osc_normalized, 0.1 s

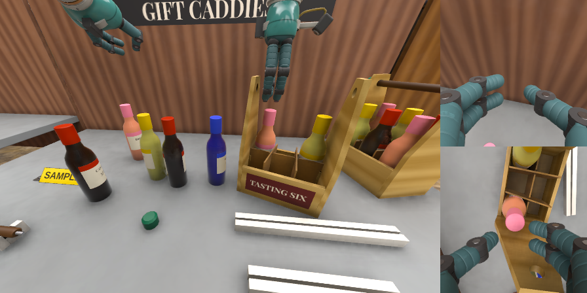R 552 -102 233, -2 0 -100, -98 18 2, 34, tips 0 -26 145, 12 25 146, -12 25 147. L 659 262 332, 91 9 -41, 10 -99 0, 22, tips 0 20 145, 12 -19 147, -12 -19 146. Base. Head 2 29. Camera 199 3 284, 88 2 -48, 3 -100 0

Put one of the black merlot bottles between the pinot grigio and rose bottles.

[0.000, 0.000, 0.000, 0.000, 0.000, 0.000, 0.46, 0.000, 0.000, 0.000, 0.000, 0.000, 0.000, 0.000, 0.000, 0.000, 0.000, 0.000, 0.000, 0.000, 0.000, 0.000, 0.65, 0.000, 0.000, 0.000, 0.000, 0.000, 0.000, 0.000, 0.000, 0.000, 0.000, 0.000, 0.000, 0.000, 0.000]
